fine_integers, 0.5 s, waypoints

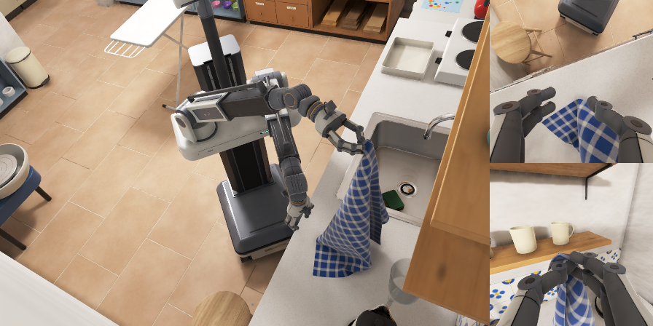R 744 244 1504, 92 38 -13, 38 -93 1, 0, tips 0 -3 144, 12 6 146, -12 5 146. L 646 81 1036, 0 0 -100, -38 93 0, 44, tips 0 31 145, 12 -30 147, -12 -30 146. Camera 1329 -107 2336, -62 4 -78, 28 94 -17
74426,24404,150407,-21428,-4280,-18914,0,0,-252,14437,1151,569,14569,-1152,477,14638,64586,8101,103635,-6001,30818,9,4350,0,3064,14528,1152,-2988,14655,-1151,-3004,14643

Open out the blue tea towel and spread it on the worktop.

73384,25184,150443,-21417,-4279,-18923,48,0,2507,12506,1152,-1650,13369,-1152,-1770,13302,64587,8098,103634,-6002,30818,9,4358,0,3081,14501,1152,-3024,14662,-1151,-3039,14650
